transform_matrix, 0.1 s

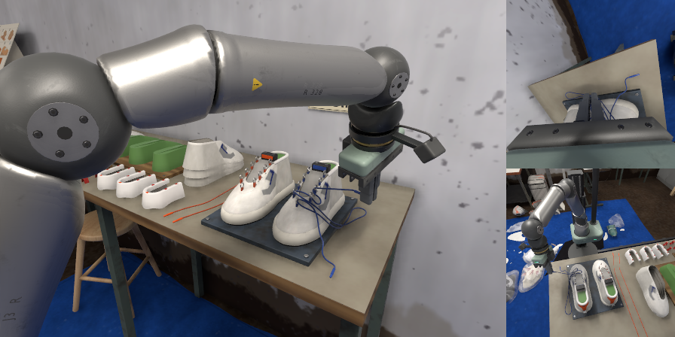R 590 -247 134, 37 2 -93, -89 29 -34, 3. Base. Camera 69 -349 374, 77 52 -36, 56 -83 0
matrix: -0.266 -0.892 0.366 0.590 -0.955 0.294 0.022 -0.247 -0.127 -0.344 -0.930 0.134; gripper: 0.003
base: 0.000 0.000 0.000

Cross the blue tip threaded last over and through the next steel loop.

matrix: -0.386 -0.867 0.316 0.570 -0.922 0.373 -0.106 -0.300 -0.026 -0.332 -0.943 0.145; gripper: 0.000
